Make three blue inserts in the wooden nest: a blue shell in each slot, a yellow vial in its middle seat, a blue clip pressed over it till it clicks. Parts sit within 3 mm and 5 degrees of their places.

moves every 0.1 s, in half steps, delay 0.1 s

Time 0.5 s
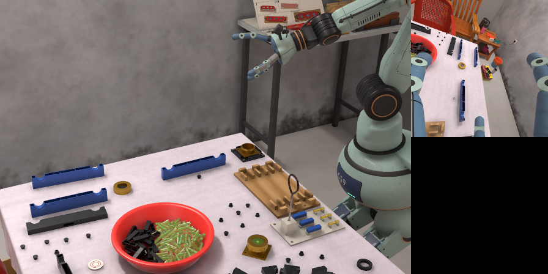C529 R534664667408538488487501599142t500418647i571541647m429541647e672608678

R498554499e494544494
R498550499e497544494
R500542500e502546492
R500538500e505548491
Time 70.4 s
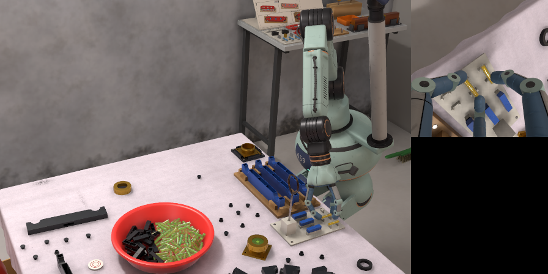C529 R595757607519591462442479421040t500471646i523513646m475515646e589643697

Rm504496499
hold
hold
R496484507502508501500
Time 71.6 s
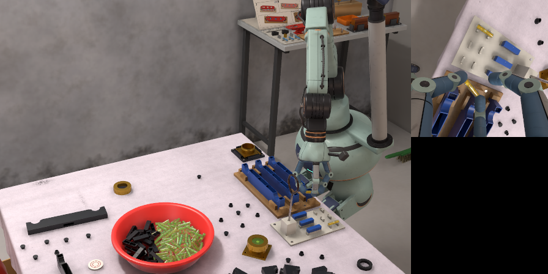C529 R583744621498595468408486463038t500471646i521512645m476515646e591635710

R454494554502556504500
R454498554501558505500
R455500553499556506500
R454502554496558507500m502495499
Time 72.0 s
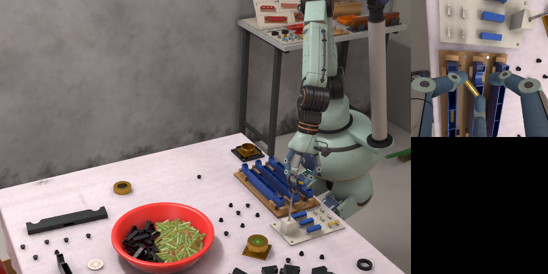C529 R573743633483595474401483503038t500471646i521512645m476515646e592631717

R453502556493556508500
R458506552493554508500
R462506545493548508500
R469508537493538508500
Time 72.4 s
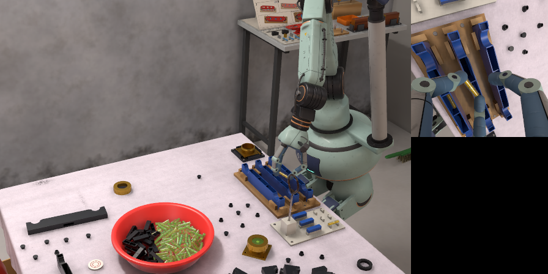C529 R563744644469593479412480542038t500471646i521512645m475515646e592629722

R478506526492528505500
R490502513496514502500
hold
R500500500
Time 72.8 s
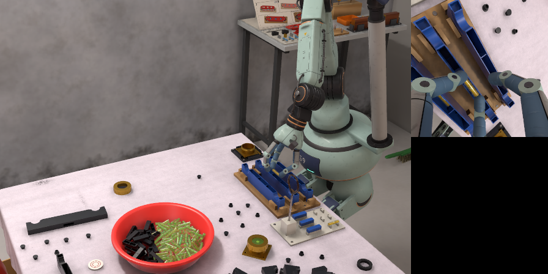C529 R558745649463591481421479557038t500471646i521512645m475515646e592629724

hold
R500502500
R500508500500502500500
R503514499
R503514499
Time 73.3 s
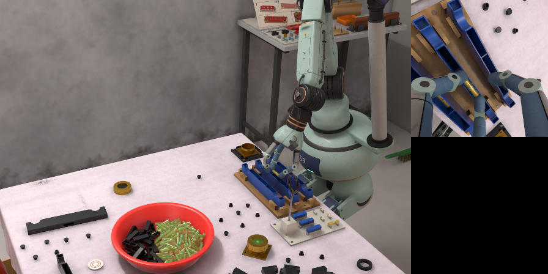C529 R558746649462591482421479558038t500471646i521512645m475514646e592629723

R500510500
R500506500
hold
hold
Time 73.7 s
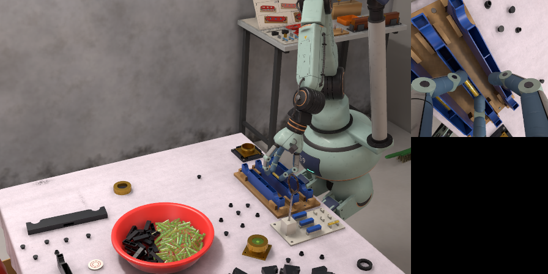C529 R559748649462591482421479558038t500471646i521512645m475514646e591630722

hold
Rt500502500m501498500
Rt500499500m501500500
Rt500498500i502501500m498501500
Rt500496500i504502500m496502500
R498500499
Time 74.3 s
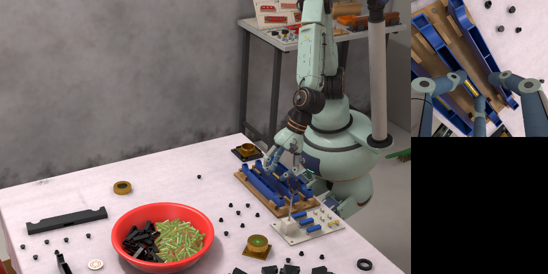C529 R559748649462591482421479558040t500470647i521512645m475515647e591630722

Ri505503501m498501500
hold
hold
R500498500i502501500
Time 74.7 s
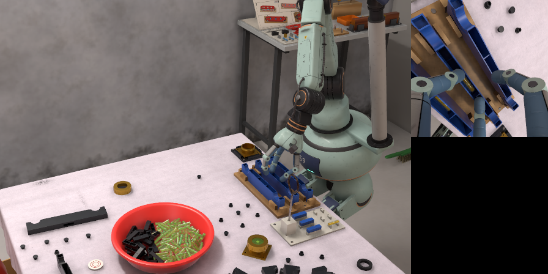C529 R558748649462591482421479558048t500467647i526514646m471517647e591630722

R500496500
R498496499i501501500
Ri501501501
Ri501501501
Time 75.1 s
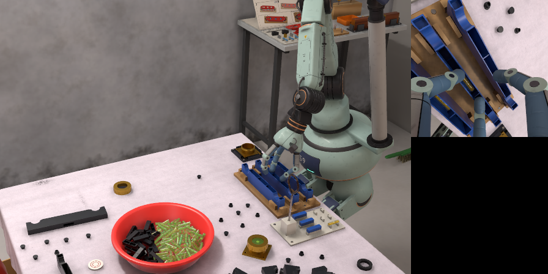C529 R558747649462591482421479558049t500467647i527515646m471517647e591630722

hold
hold
R507488492501494498500i501500500
R516478481504484498500
R527482465508470495500
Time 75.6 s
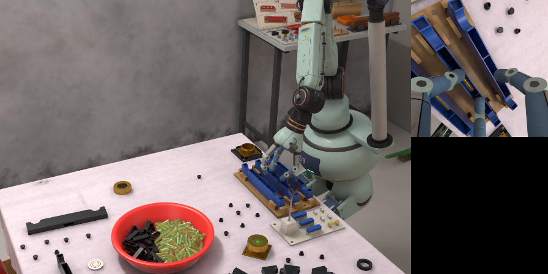C529 R559746648463591481420479556050t500467647i529516647m471517647e591629722

R539492449509458493500
R547496440510450492500
R549496436507444492500
R548498438504444493500
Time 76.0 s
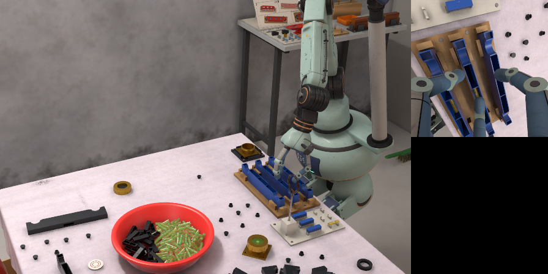C529 R567744638473594478407480530051t500467647i529516647m471517647e592630719

R548500438504444493500
R551502437501442494500
R549502436499442495500
R548504438496442495500
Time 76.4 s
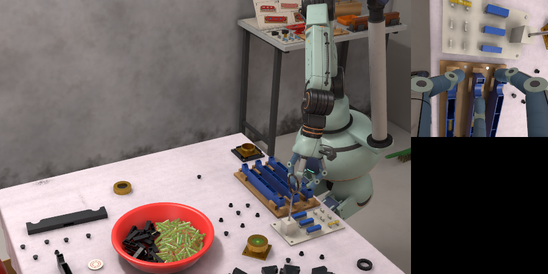C529 R578744624488595472402484488051t500467647i529516647m471517647e592633712

R547508440493444496500
R546510441492444498500
R545512443489444498500
R541518445488446497500
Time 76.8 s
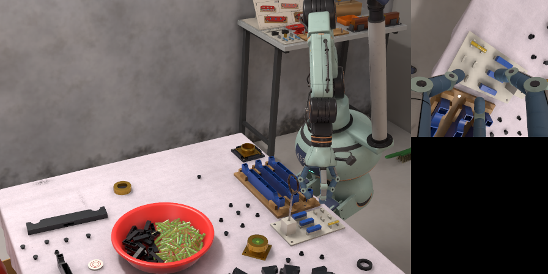C529 R589745611503594467415485449051t500467647i529516647m471517647e592638704

R537522452487452499500
R527522465488462500500
R519520476491472499500
R510512487496486500500
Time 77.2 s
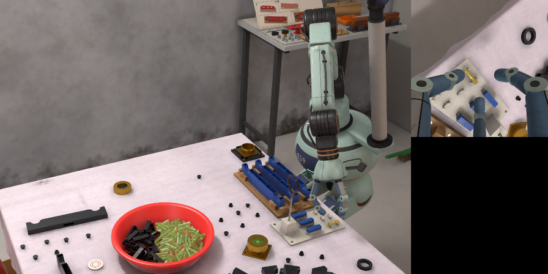C529 R598749601516591463438480424051t500467647i529516647m471517647e592643696

hold
hold
hold
R497514501
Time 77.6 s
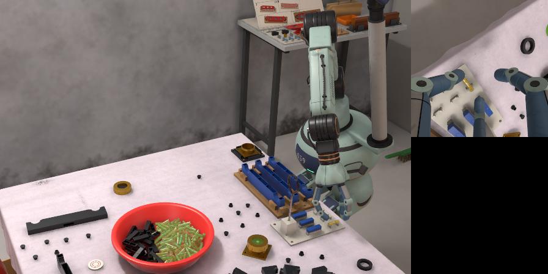C529 R599751599519591462442479421051t500467647i529516647m471517647e591645694

R497528501
R497530501
R500522500
R500512500
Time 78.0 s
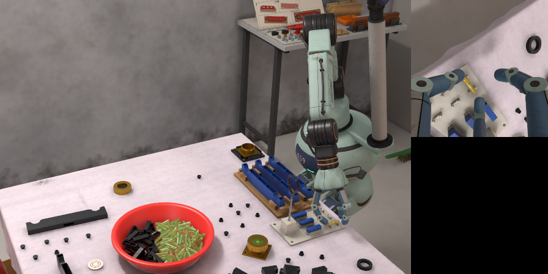C529 R598755599519591462442479421051t500467647i529516647m471517647e591646692

hold
hold
hold
Rt500505500i495498500m505497500
hold
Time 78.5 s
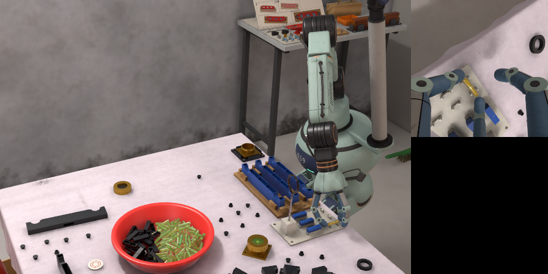C529 R598757599519591462442479421051t500467647i529516647m471517647e591647692

Rt500505500i495498500
Rt500501500i495497500m501499500
Rt500503499i497498499m504497499
Rt500504499i497498499m505496498
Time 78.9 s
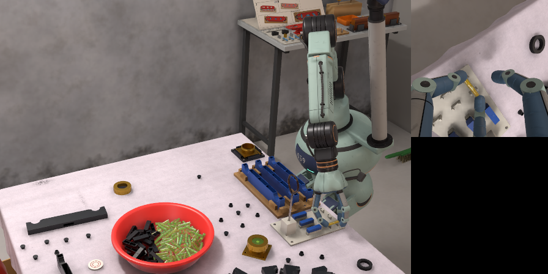C529 R598757599519591462442479421042t500471647i524514647m474515647e591647692

Rt500505499i497498499m506496498
Ri498499499
hold
Rm505495498
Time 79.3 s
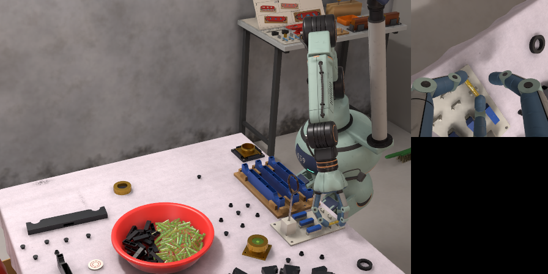C529 R598757599519591462442479421038t500471647i521512646m476515647e591647692

hold
R496490502500502500500
R490474508503510499500
R480462518507522500500
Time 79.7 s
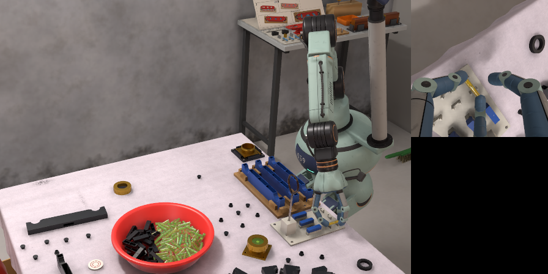C529 R598756599519591462442479422037t500471647i520512645m476515647e591647692

R466458531511536502500
R452462542512548500500
R448468546511552502500m503494499
R443474550511554502500
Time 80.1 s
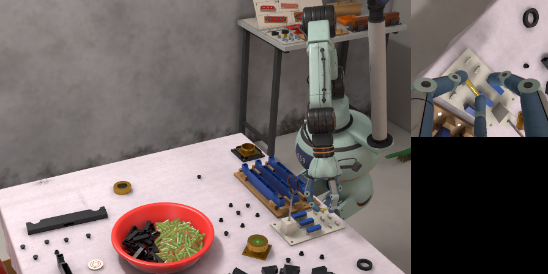C529 R591748606509593464424484437037t500471647i520512645m476515647e591641700

R441480553508556502500
R438488554505556503500
R438494554504556505500
R436496558502558504500
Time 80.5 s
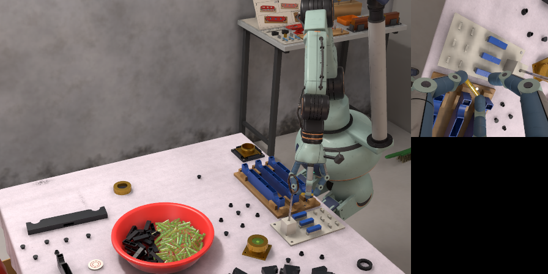C529 R578743617495595469405485472038t500471647i520512645m475515647e590636708

R435500559500558504500
R434502557498556508500
R435502555495556509500
R438504554493554508500
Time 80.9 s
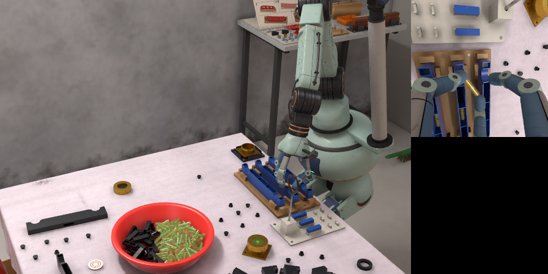C529 R563743629479594474403482513038t500471647i520512645m475515647e590633715

R442506552493550508500
R450508545493544508500
R462508533494534506500
R477504519495520504500
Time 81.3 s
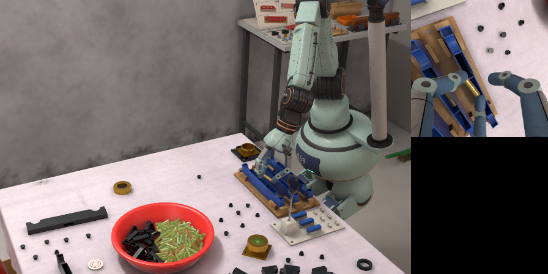C529 R550744641466592480415479549038t500471647i520512645m475515647e589632718

R490502508
hold
hold
R502506501500504500500
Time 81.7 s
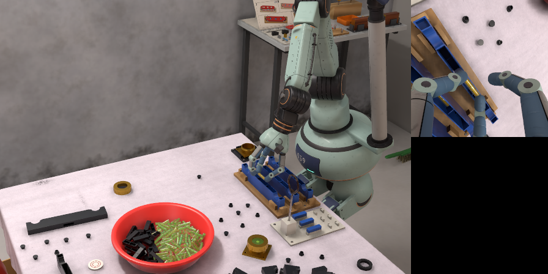C529 R547745643462591481420479557038t500471647i520512645m475515647e588632719

R503512502
R504514500500504500500
R503512499
hold
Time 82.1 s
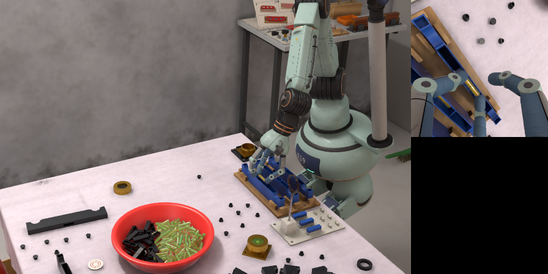C529 R547747644462591482422479559038t500471647i520512645m475515647e588632718

hold
hold
Rt500502499m502497499
Rt500499500m501500500
Rt500498500i502501500m498501500
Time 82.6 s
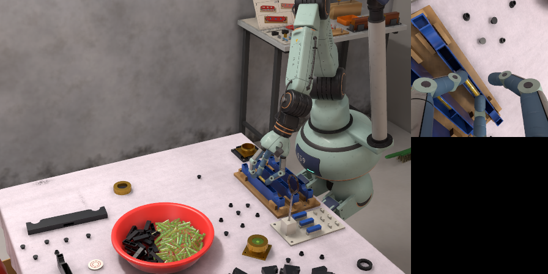C529 R547748643462591482422479559038t500471647i520512645m475515647e588632717

Rt500496500i504502500m496502500
Rt500495500i507504501m494502500
Rt500497500i507504501m496501500
Rm498500499
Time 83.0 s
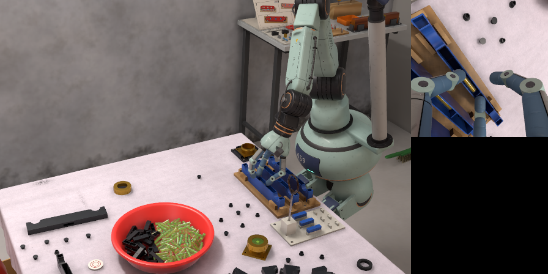C529 R547748643462591482422479559045t500467647i523513645m472517647e588632717

hold
R498498499
R498496499
R498496499i501501500
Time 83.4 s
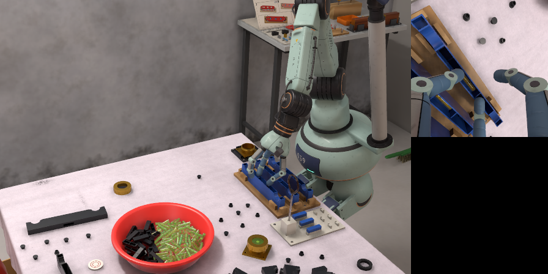C529 R547748643462591482422479559051t500466647i528516646m471517646e588632717

hold
Rm501500500
hold
hold
R500484500
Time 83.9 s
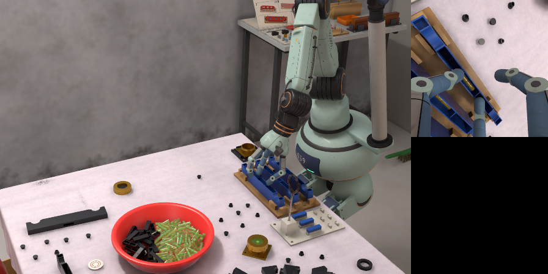C529 R547747643462591482422479559052t500466647i529517646m471517646e588632717

R500472500
R502478501
hold
hold
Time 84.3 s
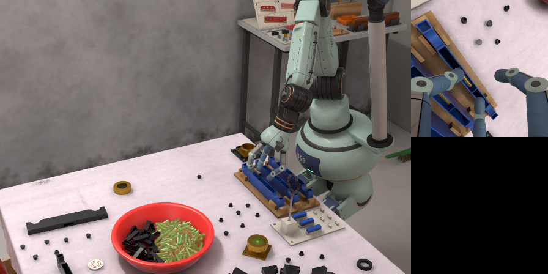C529 R547743643462591482422479559051t500466647i529517646m471517646e589631720

hold
Rt500498500i502501501m498501501
Rt500487503i512507504m488507504
Rt500473504i527515504m473516504
Rt500459500i536521500m464521500
Ri531518496m469518496
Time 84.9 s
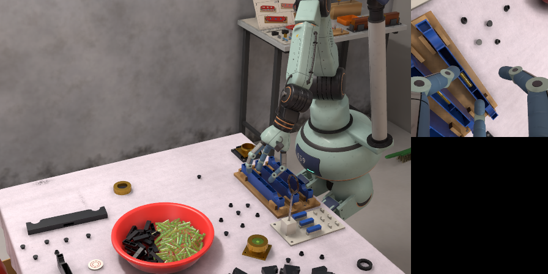C529 R547743643462591482422479559077t500453650i540523650m460523650e589631720

Rt500477496i519511496
Rt500490497
hold
Rt500500499
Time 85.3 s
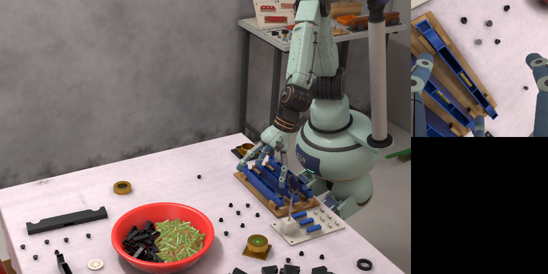C529 R547743643462591482422479559142t500418647i570541647m430541647e589631720

R503492499502496501500t500513500i490494500m510494500
R510480499506488501500
R520478493513476501500t500512500i491495500m510494500
R532486489520462502500t500507499i492495499m509494499
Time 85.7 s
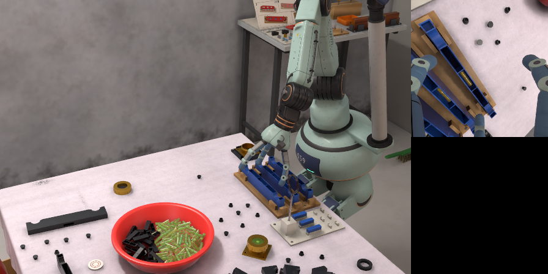C529 R548741643462591482420477555129t500428647i563537647m437536647e590631721

R539494486524450503500t500505500i491495500m510494500
R541496482526446504500t500504500i491495500m510494500
R540496479526446504500t500505500i490494500m511494500
R539496477527444502500t500507500i491494500m510494500
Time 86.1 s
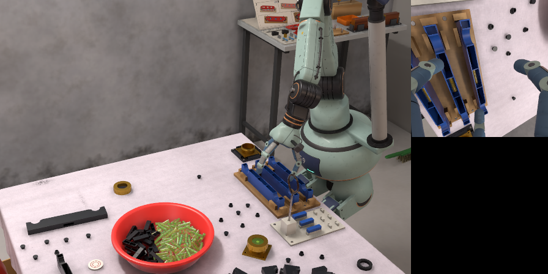C529 R556739640465593485407469521108t500435647i553531647m448530647e591631720

R537496473525444501500t500508500i491494500m510494500
R534498469523444500500t500509500i490494499m511494496
R534500466523444500500t500509500i490494496m510494493
R532500465523444500500t500508500i489494492m511494488
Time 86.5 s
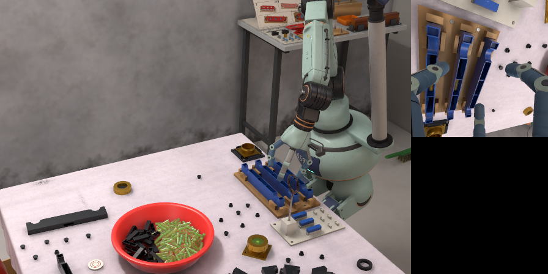C529 R564738635470595489409468475084t500444647i543524647m460523646e592632715

R529502466522444499500t500508500i488493487m510494489
R526506464522442499500t500511494i490495489m510495493
R520510466520444498500t500512491i491495493m509495497
R519516464521442496500t500512488i491495498m505497499
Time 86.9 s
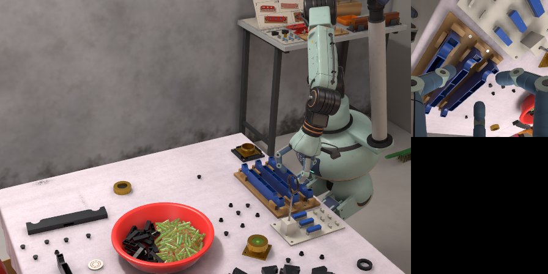C529 R571739628474596493428476435055t500455646i528516635m474515633e593636707

R513520466521442496500t500512491i495497500m505497500
R509522468518442497500t500509494i496497500m504498500
R508526470516442496500t500507498i497498500m503498500
R506528471516442496500t500505499
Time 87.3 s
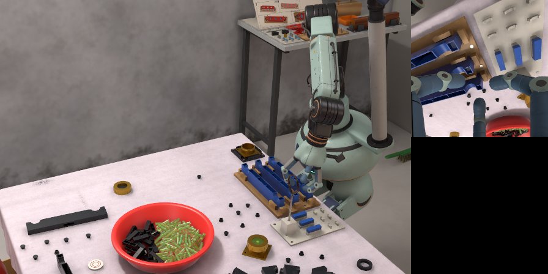C529 R574743620478598497463489408035t500471633i521512633m480511633e593641699

R504532470517440494500t500505500
R503534472516442493500t500506500
R502534473516442493500t500504499i497499498m503498498
R498534476513446494500t500502500i499500500m501500500
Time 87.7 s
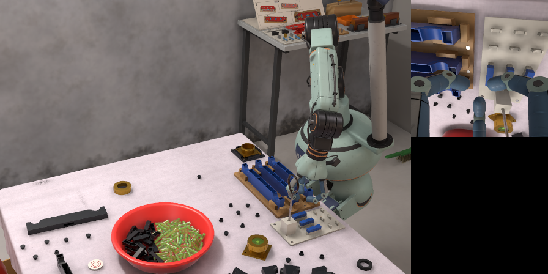C529 R576750614483599501506502400027t500477633i518510633m482510633e592648690

R499532478510452494500
R497524485508464495500m499501501
R499514490506476497500
R500506496
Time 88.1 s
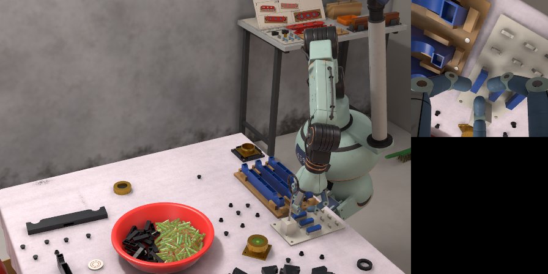C529 R575756609486599504540510409024t500479633i517510633m483510632e591654684

hold
hold
R500508500
R500516500
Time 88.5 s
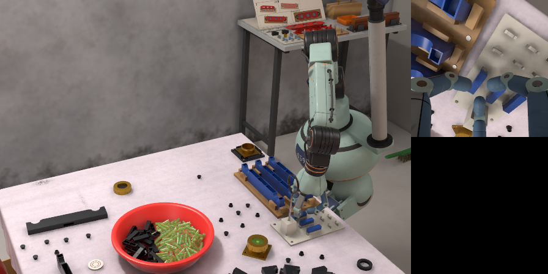C529 R575757609486599505544511411025t500479633i517510633m483510633e591656683

R500518500
R500512500
R500506500
R500502500498498499500
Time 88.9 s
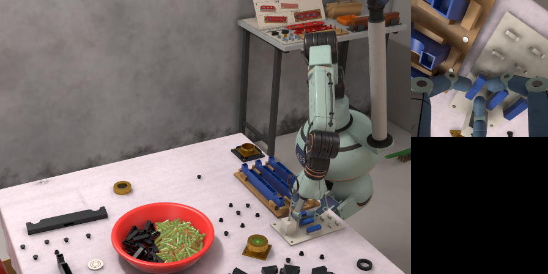C529 R575760609486599505544511411025t500479633i517510633m483510633e591657682

hold
hold
Rt500505500i496497500m504497500
hold
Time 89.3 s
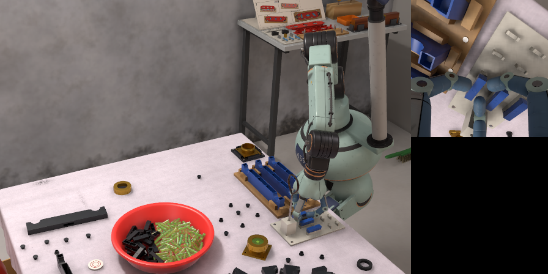C529 R575760609487599504545510411025t500479633i517510633m483510633e591657682

Rt500505500i495497500m504497500
Rt500500499i498499499m501499499
Rt500500498i498499498m501499498
Rt500502498i498498498m503498498
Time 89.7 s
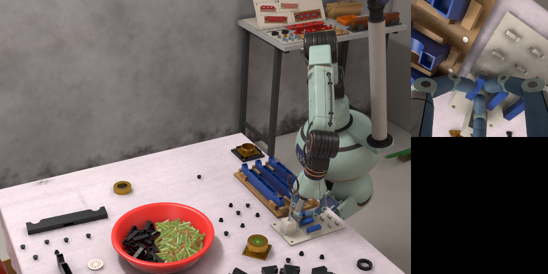C529 R576760609487599504545510411017t500483633i513508633m486508633e591657682

hold
Rt500502500
Rm501499500
R500500500
R500490500501502503500
R500482500
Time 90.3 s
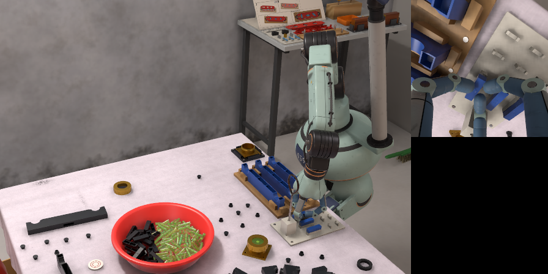C529 R575760609487599504545510411015t500483632i512508632m488508632e591657682

R501486498
R500494500
hold
hold
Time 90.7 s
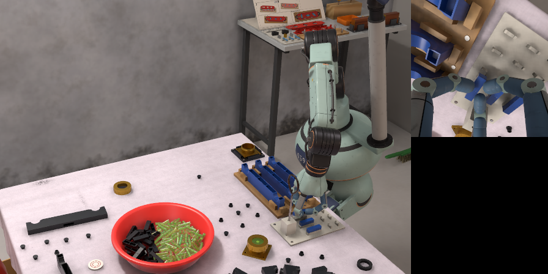C529 R576757609486599505544511411014t500483632i512508632m488508632e591656683

R500488507498510499500
R498472515498520499500
R496460526496534500500
R496456535496544500500
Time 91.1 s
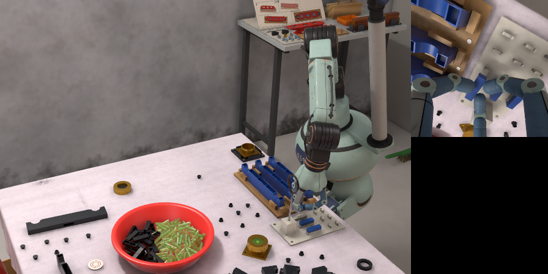C529 R575753611487599505534509407014t500483632i512508632m488508632e591654685

R495454544496552500500
R495456548495556501500
R496462551495554501500
R495468555496554500500
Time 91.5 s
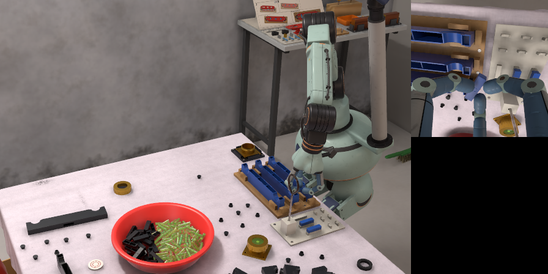C529 R574744621488599505496505400014t500483632i512508632m488508632e591645694

R494478561496556500500
R495488564496556500500
R494498566496556500500
R494506566496554500500
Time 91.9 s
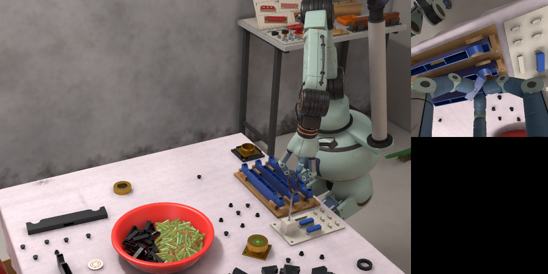C529 R573740634491599506455501411014t500483632i512508632m488508632e590638705

R495514564497554501500
R495522560497556501500
R495530553497552501500
R496532546497548501500
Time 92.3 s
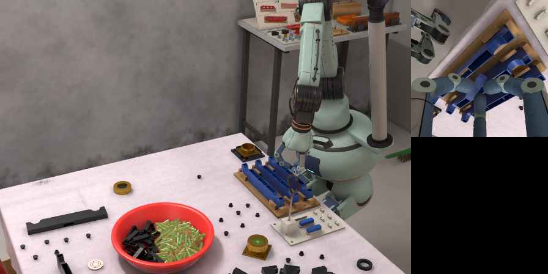C529 R572744648493600506423498436014t500483632i512508632m488508632e590633714

R498530536500538500500
R498522522500526500500
R500514512500514500500
hold
